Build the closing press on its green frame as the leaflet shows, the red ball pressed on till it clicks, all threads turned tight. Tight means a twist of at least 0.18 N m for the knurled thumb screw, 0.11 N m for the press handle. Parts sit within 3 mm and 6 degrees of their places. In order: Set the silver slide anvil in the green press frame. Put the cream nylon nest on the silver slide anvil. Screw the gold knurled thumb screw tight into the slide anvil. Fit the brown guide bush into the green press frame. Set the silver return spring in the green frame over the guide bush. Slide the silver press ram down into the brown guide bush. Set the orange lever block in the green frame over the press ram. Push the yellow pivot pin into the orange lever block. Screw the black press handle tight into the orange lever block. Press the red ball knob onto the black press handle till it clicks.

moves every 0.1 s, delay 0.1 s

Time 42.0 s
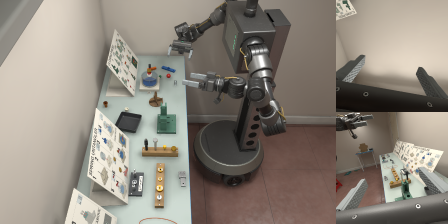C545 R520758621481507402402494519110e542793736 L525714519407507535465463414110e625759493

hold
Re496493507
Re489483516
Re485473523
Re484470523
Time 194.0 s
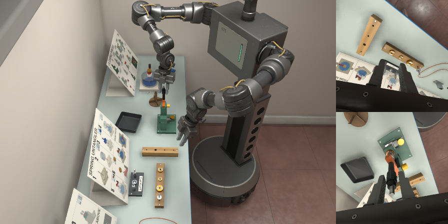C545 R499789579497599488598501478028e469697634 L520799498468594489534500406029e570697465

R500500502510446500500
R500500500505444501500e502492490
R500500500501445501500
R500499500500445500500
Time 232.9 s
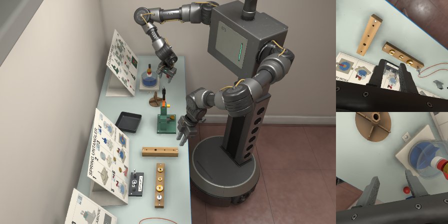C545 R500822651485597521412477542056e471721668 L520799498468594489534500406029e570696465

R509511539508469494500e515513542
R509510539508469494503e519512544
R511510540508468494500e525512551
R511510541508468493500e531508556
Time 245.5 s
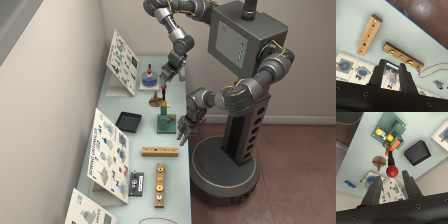C545 R502768578474594521436500423043e491664601 L520799498468594489534500406029e570696465

R501436499e527444524
R501434499e524453528
R500439500e522461527
R499452501e523467522
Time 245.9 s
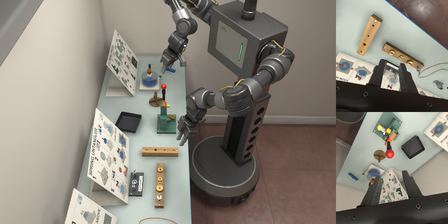C545 R502744578474594521436499423043e501643610 L520799498468594489534500406029e570696465

R499467501e523474515
R499483501e515485507
Re506494502
hold
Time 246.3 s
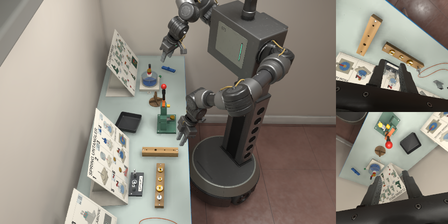C545 R502729578474594521436499423043e509632617 L520799498468594489534500406029e570696465

hold
hold
hold
hold
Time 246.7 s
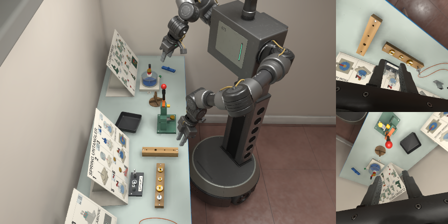C545 R502729578474594522436500423043e509632617 L520799498468594489534500406029e570696465

R500499501
hold
R499500501
hold
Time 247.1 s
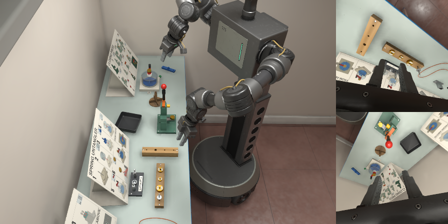C545 R502729578474594522436500423043e509632617 L520799498468594489534500406029e570696465

hold
hold
hold
hold
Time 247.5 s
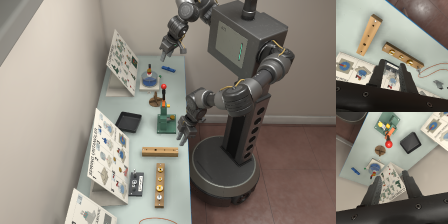C545 R501729579474594522436500423043e509632617 L520799498468594489534500406029e570696465

hold
hold
hold
hold
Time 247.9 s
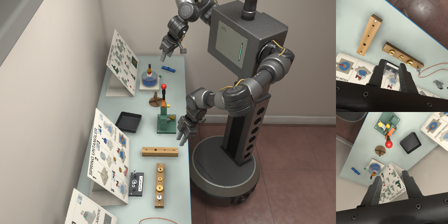C545 R501729579474594522436500423043e509632617 L520799498468594489534500406029e570696465

done
